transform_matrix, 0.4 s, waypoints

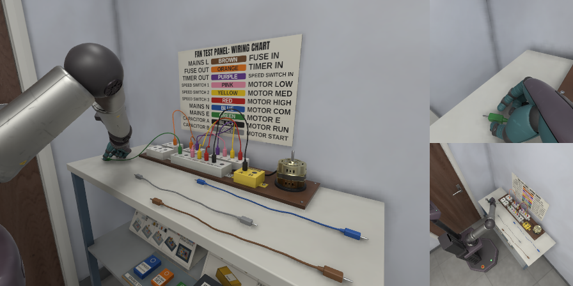R 524 340 20, -29 63 -72, 91 42 0, 10, tips 15 29 125, 15 65 126, 6 43 74, -10 40 66, -21 39 60. Base. Camera 107 -543 302, 77 59 -25, 60 -80 0
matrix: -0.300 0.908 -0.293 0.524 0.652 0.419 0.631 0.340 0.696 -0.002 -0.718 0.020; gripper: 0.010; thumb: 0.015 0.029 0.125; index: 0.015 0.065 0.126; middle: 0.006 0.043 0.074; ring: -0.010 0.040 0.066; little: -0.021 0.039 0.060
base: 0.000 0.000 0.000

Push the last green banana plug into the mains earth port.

matrix: -0.308 0.902 -0.303 0.525 0.649 0.432 0.626 0.340 0.695 -0.004 -0.719 0.013; gripper: 0.000; thumb: 0.015 0.039 0.125; index: 0.016 0.055 0.126; middle: 0.007 0.044 0.074
